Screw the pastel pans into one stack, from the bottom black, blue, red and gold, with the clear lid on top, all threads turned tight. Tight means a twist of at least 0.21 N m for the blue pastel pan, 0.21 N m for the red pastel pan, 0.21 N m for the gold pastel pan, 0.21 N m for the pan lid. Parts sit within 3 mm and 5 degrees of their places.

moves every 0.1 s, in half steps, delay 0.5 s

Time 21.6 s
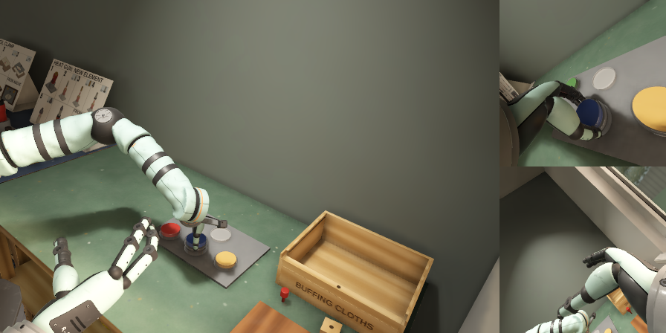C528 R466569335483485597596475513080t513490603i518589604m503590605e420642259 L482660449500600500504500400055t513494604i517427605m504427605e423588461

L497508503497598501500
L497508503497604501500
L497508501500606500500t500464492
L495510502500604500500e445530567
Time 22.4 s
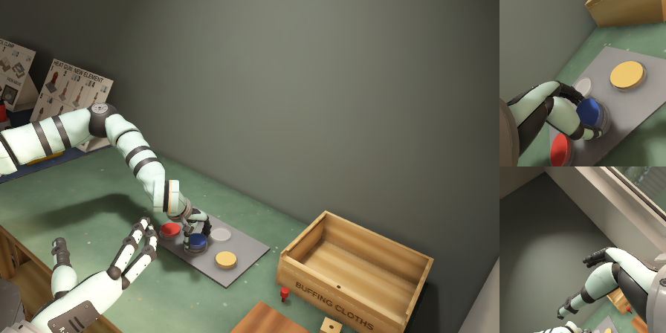C528 R465569335483485597596475513080t513490603i518589604m503590605e420642259 L482661449500600500431500428055t514495604i517427605m503428605e413593480

L499510504497596501500e496556509
L499510504497598501500e511574498
L498510506497602501500
L499510504499604502500
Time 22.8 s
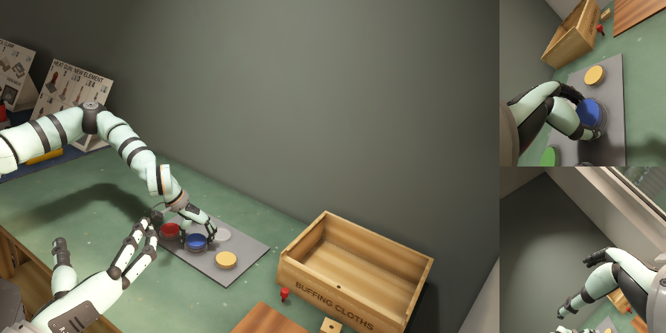C528 R465569335483485597596475513080t513490603i518589604m503590605e420642259 L482661448500600500400500499055t512494604i517427605m503427605e402597492

L499508502499606502500
L499508502500596500500
L499508502500582500500e562532425
L497508501502554501500e543528441
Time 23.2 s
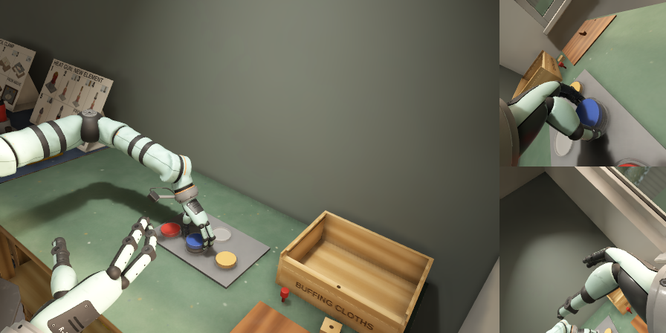C528 R465569335483485597596475513080t513490603i518589604m503590605e420642259 L482661448500600501426499567055t513494604i517427605m504427605e400606494

L497508501502522501500
hold
hold
L497504501t501468494i499521497m501511499
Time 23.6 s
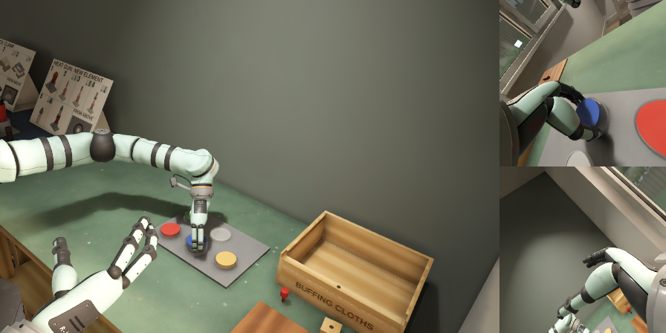C528 R465569336483485597596475513080t513490603i518589604m503590605e420642259 L482661449500600500493500600055t513494604i517427605m504427605e412615484

L497500501t500485499i500510500m500505500
L497500501t500501500i500499500m500499500e503510493
L497498501t500501500e503514493
L496498500500496500500t500501500i499498500m500498500
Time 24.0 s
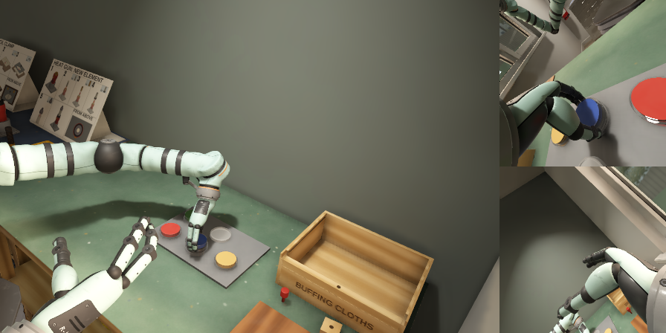C528 R465569335483485597596475513080t513490603i518589604m503590605e420642259 L482661449500600500517500599055t513495604i517428605m504427605e417618477

L496496500500490500500t500501500i499498500m500498500
L496496500500472500500t500503500i500496500m500496500
L496500500500450500500t500508499i500492500m500491500
L497498501500428500500t500506500m500493500
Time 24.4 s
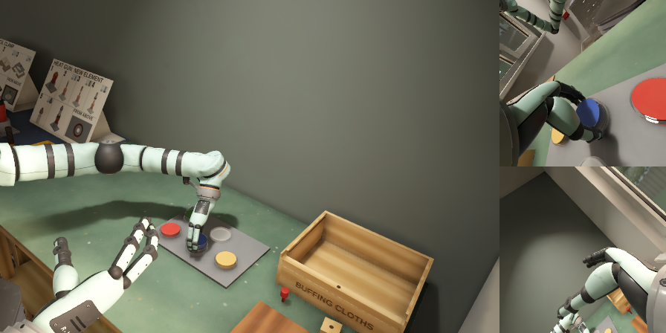C528 R466569336483485597596475513080t513490603i518589604m503590605e420642259 L482661449500600500517500599058t513496604i518426605m503426605e417618477

L497496503500412500500t500503500i500498500m500497500
L496496500499404497500
L496498500499404497500t500499500m500501500
L497496501499404497500
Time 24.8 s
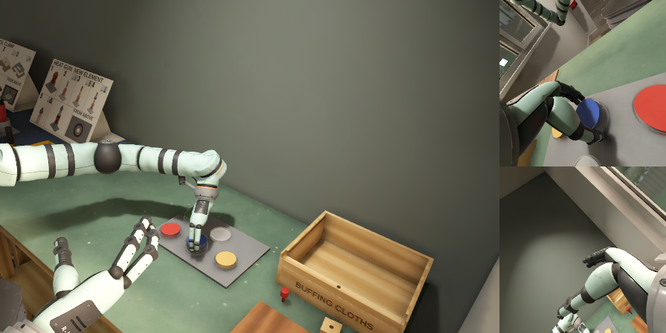C528 R466569335483485597596475513080t513490603i518589604m503590605e420642259 L482661449500600500501500600064t513499604i517422605m503423605e414620480

L498496499499404497500
L499496497499404497500
L498496499499404497500
L498496499501404498500
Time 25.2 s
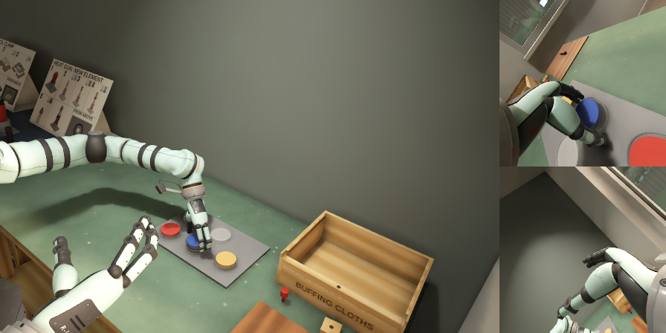C528 R465569336483485597596475513080t513490603i518589604m503590605e420642259 L482661449499600501438498579074t513504604i517418605m503418605e402619492

L498498499500404500500e545482466
L500498500500404500500
L500496500503404499500
L498496499504404500500
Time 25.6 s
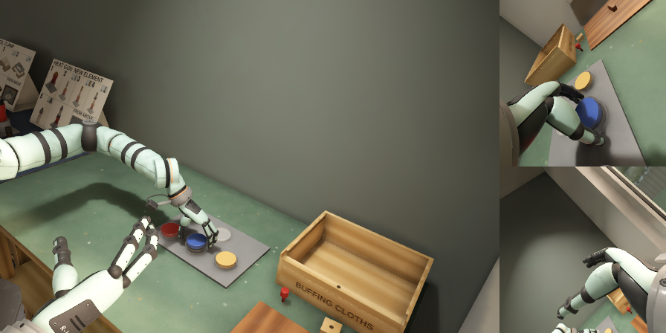C528 R465569336483485597596475513080t513490603i518589604m503590605e420642259 L482661449499600500401499517073t513503604i517419605m503418605e398612496

L498496499504408501500e559464428
L498496499502422501500
L497494501502438501500
L497496501502466501500
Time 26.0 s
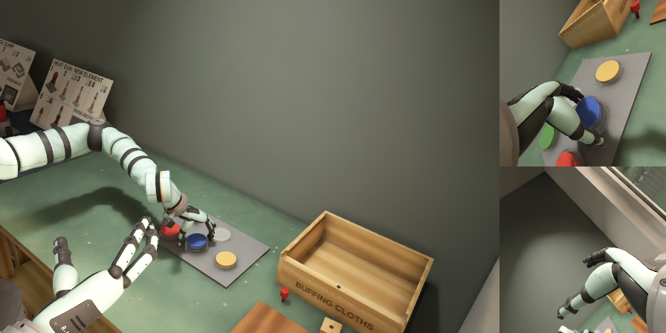C528 R466569336483485597596475513080t513490603i518589604m503590605e420642259 L482662449500600498416499446073t513503604i517419605m503418605e406609490

L497496501502490501500
hold
hold
Lt500495500i501503500m500503500
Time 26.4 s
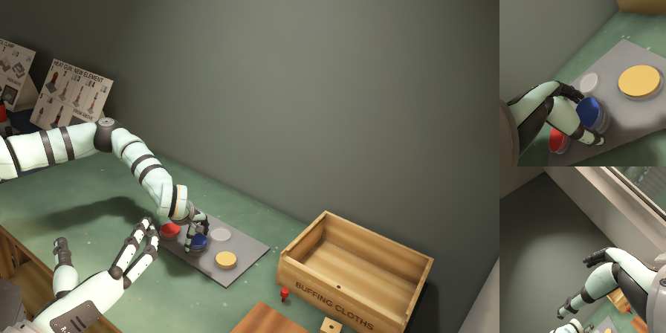C528 R466569335483485597596475513080t513490603i518589604m503590605e420642259 L482662449501600499465499406073t513503604i517419605m503418605e417602477

Lt500490500i501508500m500509500
Lt500486500i500512500m500512500
Lt500487500i500512500m500512500
Lt500493500i500503500m500501500
Lt501479499i499510500m500503500
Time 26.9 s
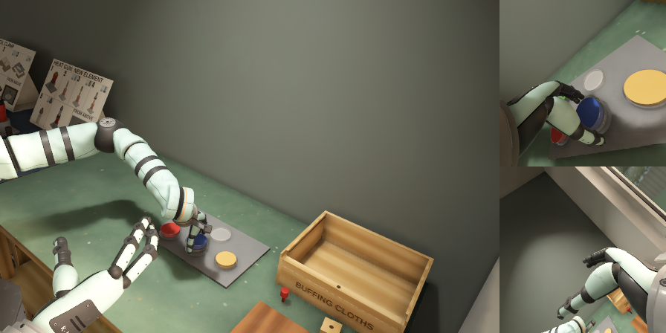C528 R465569336483485597596475513080t513490603i518589604m503590605e420642259 L482661449500600500474500403073t513503604i517419605m503418605e419600473

Lt502467494i499519498m500508498
Lt503464492i499523497m500511498
L497498501t503464492i499525497m501513498
L497502501
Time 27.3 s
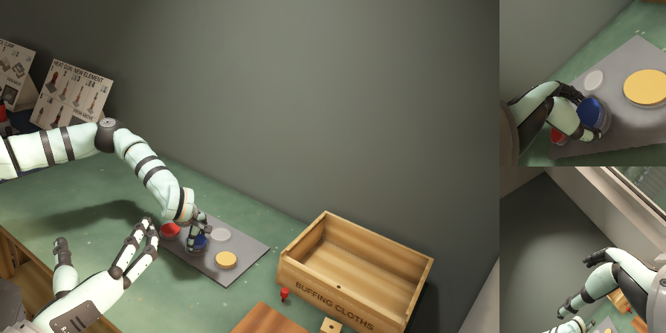C528 R466569336483485597596475513080t513490603i518589604m503590605e420642259 L482661449500600500474500404057t513496604i518426605m503427605e419600473

L497506501500504500500
L497508501500530500500
L497510501499562502500
L497510501499586502500
L497510501499600502500
L496510500497604501500
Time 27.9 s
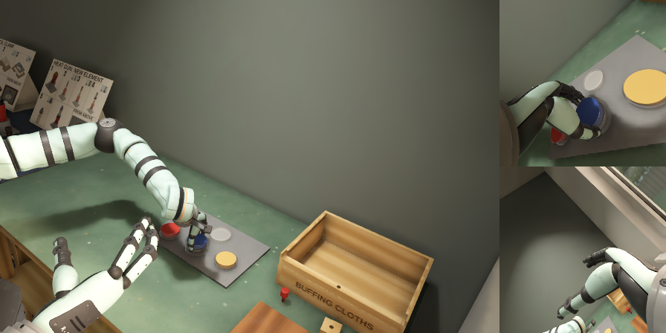C528 R465569335483485597596475513080t513490603i518589604m503590605e420642259 L482661449500600500474500404055t512493605i518426605m503426605e419600473

L496510500498606499500e440524557
L496512500500608500500e447516544
L496512500499608502500
L496512500497606501500
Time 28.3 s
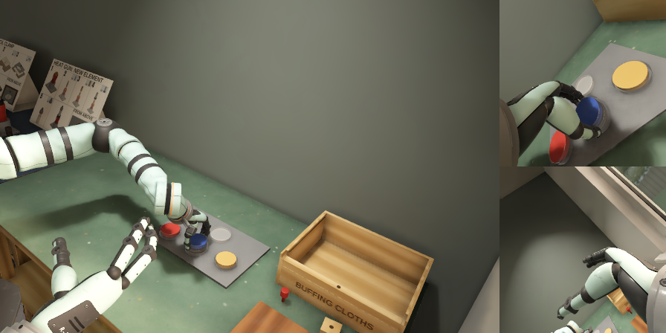C528 R465569335483485597596475513080t513490603i518589604m503590605e420642259 L482662449500600500437500422055t513493605i517425605m503426605e413605482

L497512503497606501500
L497514503499606502500
L497516501499604502500
L497516501499598502500
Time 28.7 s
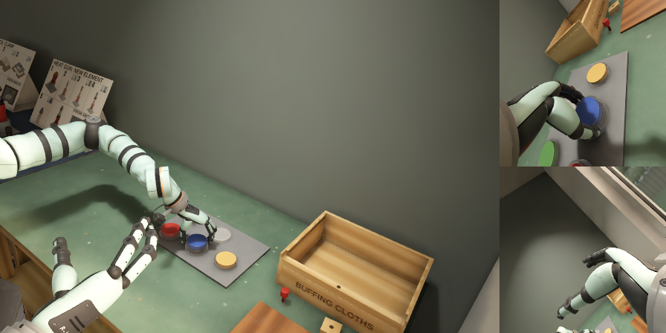C528 R465569336483485597596475513080t513490603i518589604m503590605e420642259 L482662449500600501400500491055t512493605i517425605m503426605e401609494

L497516501499590502500
L496516500499578502500
L497516501501568503500
L497516503502558501500
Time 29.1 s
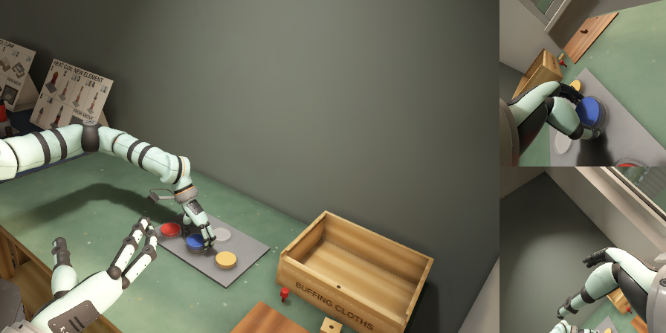C528 R465569335483485597596475513080t513490603i518589604m503590605e420642259 L482662449500600501424499566055t512493605i517425605m503426605e399614495

L497516503502548501500
L497516503502530501500
hold
hold
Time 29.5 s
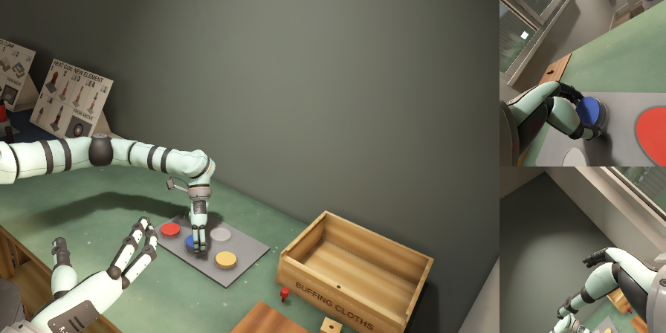C528 R465569335483485597596475513080t513490603i518589604m503590605e420642259 L482662449500600499482501598055t514493605i517425605m503427605e409619486

L497508503t499472495i501518499m501509499
L497502501t499490500i500506500m500503500
L497500501t500501500i500499500m500499500
L496498500t500501500
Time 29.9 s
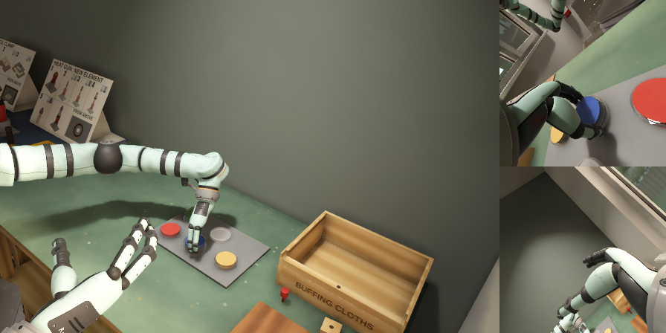C528 R465569335483485597596475513080t513490603i518589604m503590605e420642259 L482662448501600499516501599054t517493605i517426605m503427605e416619477

L496498500500498500500t500501500i500499500m500498500
L497494501500490500500t500502500i500498500m500498500
L497484501500472500500t499506499i500494500m500494500
L496472500500450500500t498511499i500490499m501490500
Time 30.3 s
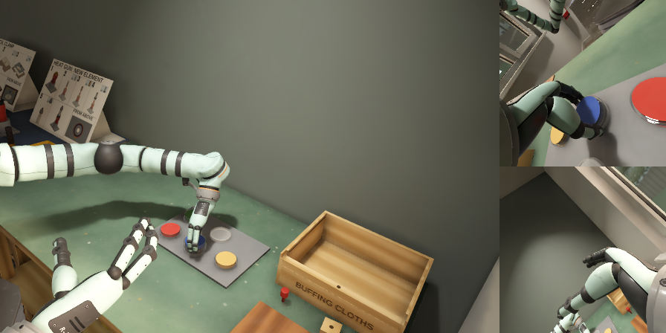C528 R465570335483485597596475513080t513490603i518589604m503590605e420642259 L482662448500600500516500599055t517494605i517425605m502427605e417619477

L486464508500424500500t497510500i501492500m501490501
L479462516501406498500t497506500i501496500m501495500
L467472524499398497500t498501500i501501501
L459486530498396499500
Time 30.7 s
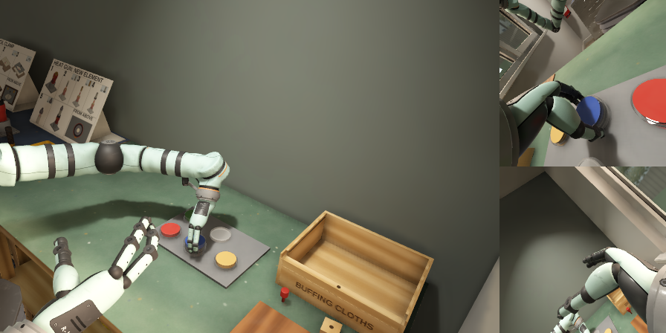C528 R466569336483485597596475513080t513490603i518589604m503590605e420642259 L482662449500600500513500599060t517496605i517423605m502425605e416619478

L456496531498396499500
L456498531498398499500i500501500
L456498531498398499500
L458496531499400497500
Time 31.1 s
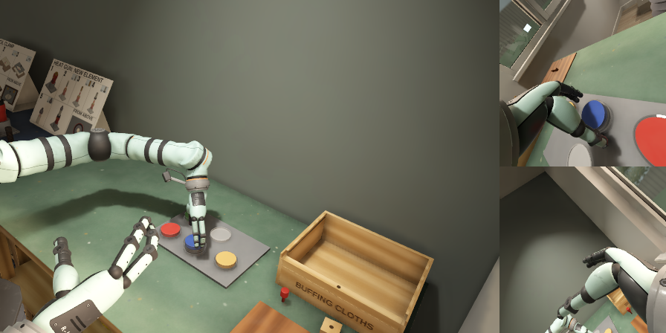C528 R465569336483485597596475513080t513490603i518589604m503590605e420642259 L480655450500600501460498592081t514508604i517412605m503414605e403615492

L464496527501412498500
L472498524500428500500
L481504516500446500500
L488504508502462501500
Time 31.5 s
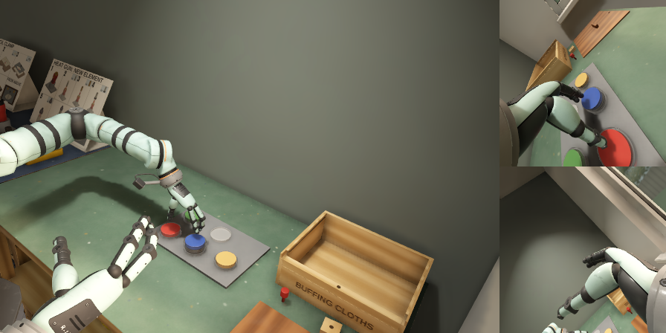C528 R465569336483485597596475513080t513490603i518589604m503590605e420642259 L471654457499600501406499535080t513507604i518415606m503415605e386605502

L494502504502480501500
hold
hold
hold
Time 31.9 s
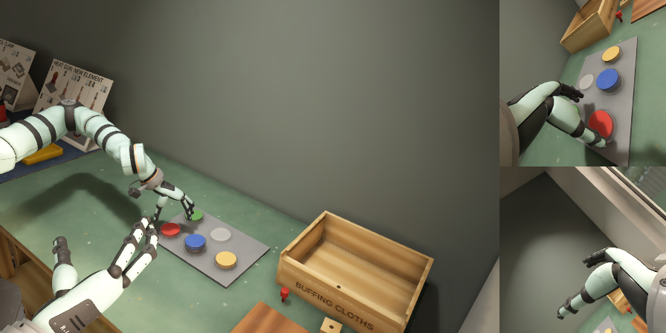C528 R465569336483485597596475513080t513490603i518589604m503590605e420642259 L463654463500600499405500470080t513507604i518415605m503415605e383601503

hold
hold
L498498499
L500500500499500502500
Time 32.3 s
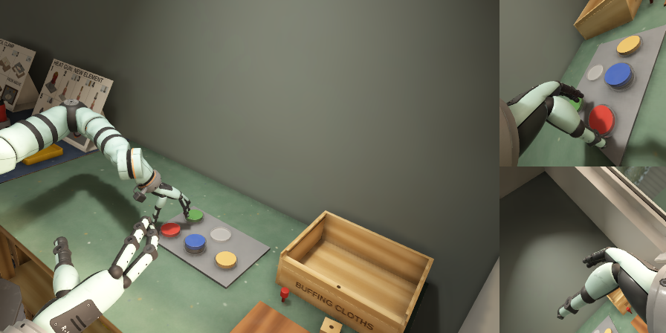C528 R465569336483485597596475513080t513490603i518589604m503590605e420642259 L462655464501600500411500454080t513507604i518415605m503415605e384601503

hold
L498498499
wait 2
L498508499t500497500i500503500m500503500
L496520499t500493501i500504501
L496530499t500498500i500502500
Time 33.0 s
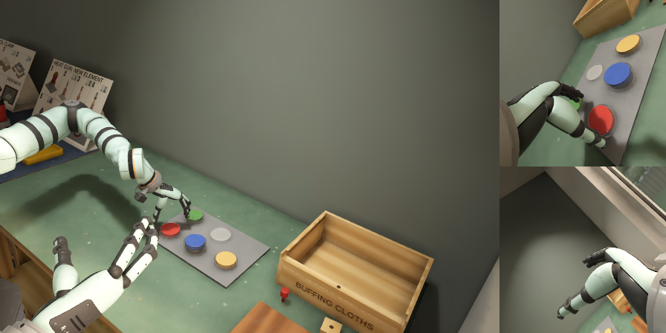C528 R465569336483485597596475513080t513490603i518589604m503590605e420642259 L462655464500600500411499454080t513507604i518415605m503415605e385601502

L496534499
L498528499
L497520501
L497512501
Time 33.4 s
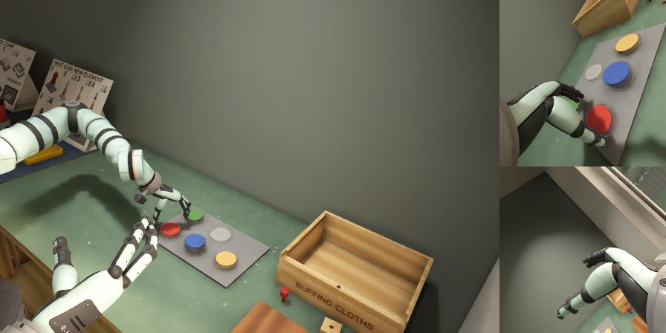C528 R465569336483485597596475513080t513490603i518589604m503590605e420642259 L462657463500600500411499454076t513505604i518417605m504416605e385602502

L498508499
hold
hold
hold
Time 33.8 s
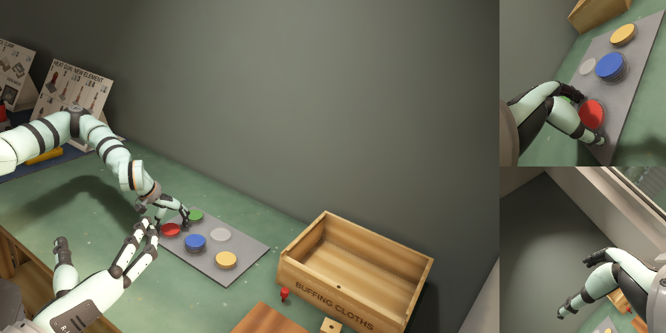C528 R466569336483485597596475513080t513490603i518589604m503590605e420642259 L462664463499600500411499454074t513504604i518418605m504417605e386605502

Lt499494500i500505500m500506500
Lt499488500i500511500m500512500
Lt500488500i500511500m500512500
Lt500489500i500511500m500512500
Lt500494500i500502500m500501500
Lt501479499i499510500m500504500
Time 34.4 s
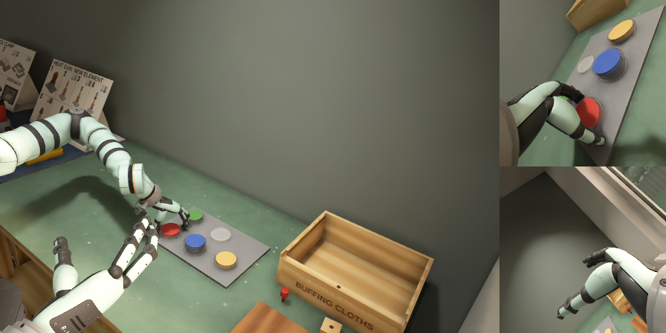C528 R465569336483485597596475513080t513490603i518589604m503590605e420642259 L462666463499600500411499454074t513504604i518418605m504417605e386607502

Lt502466494i499518498m500508498
Lt502464493i499521497m500511498
L497490501500494500500t502465492i499524496m501514497
L497478501501482498500
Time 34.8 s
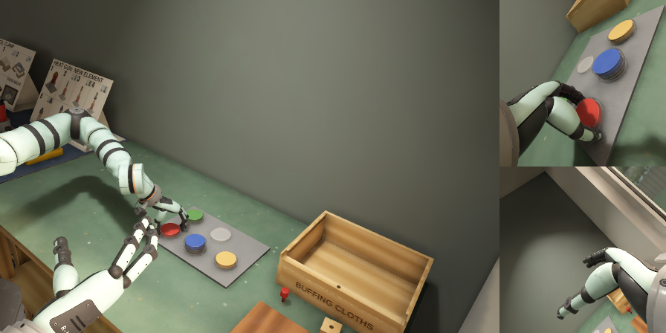C528 R466569336483485597596475513080t513490603i518589604m503590605e420642259 L462666463499600500411499454057t513497604i518427605m503428605e386607502

L498462499501468498500
L498446499500456500500i499523497
L507438494500446500500e548458469
L522438482500438500500
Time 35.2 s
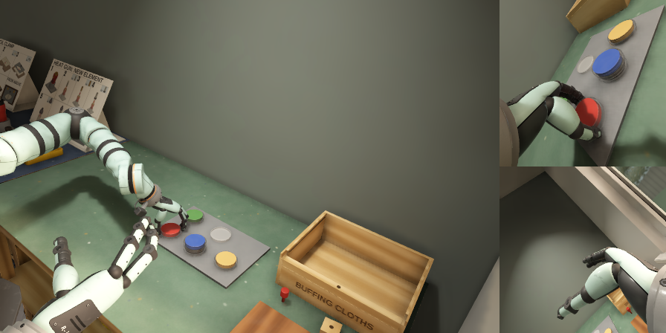C528 R465569336483485597596475513080t513490603i518589604m503590605e420642259 L462666463500600500411499454055t513494605i518426605m503426605e386607502

L538448472502432501500
L551470459502432501500
L554484458502438501500
L546490464500446500500e567464408
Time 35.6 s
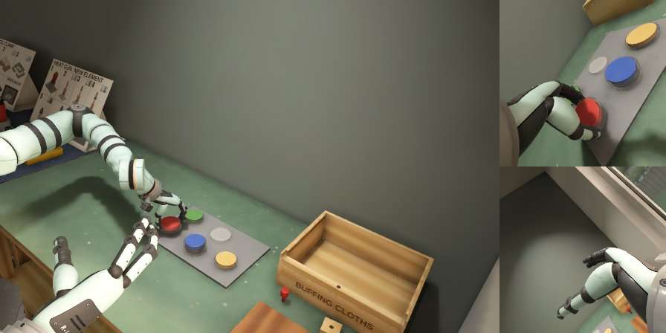C528 R465569336483485597596475513080t513490603i518589604m503590605e420642259 L462658463500600500424500435055t512494605i518427605m503427605e390603500

L533492474501460498500e548452413
L522492482501472498500e531458428
L512492490501482498500e517478455
Le507494481
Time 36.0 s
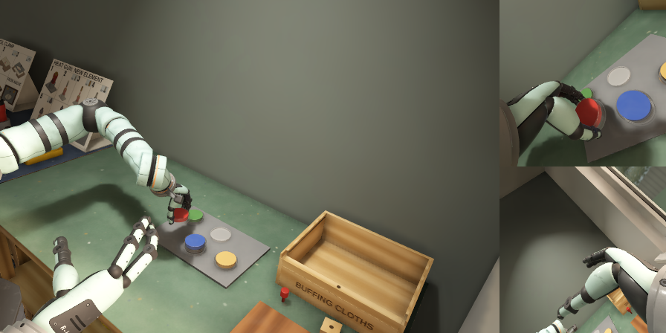C528 R466569336483485597596475513080t513490603i518589604m503590605e420642259 L470649458500600499464499407055t512494604i518427605m503427605e407593486

hold
hold
hold
hold
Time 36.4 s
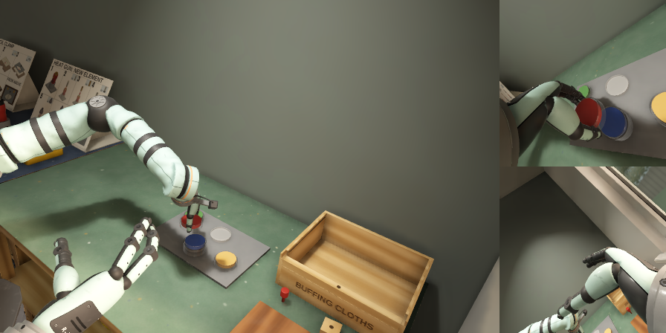C528 R466570335483485597596475513080t513490603i518589604m503590605e420642259 L479648451500600500497500400055t512494604i518427605m503427605e418583468

L501506496
L505518493
L507526492
L505528491
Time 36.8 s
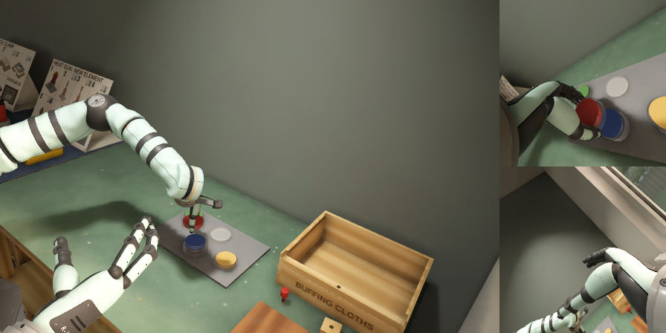C528 R465569336483485597596475513080t513490603i518589604m503590605e420642259 L480647451500600500500500400055t512494604i518427605m503427605e419582466

L502524494
L499518497
L497510501
L497504501
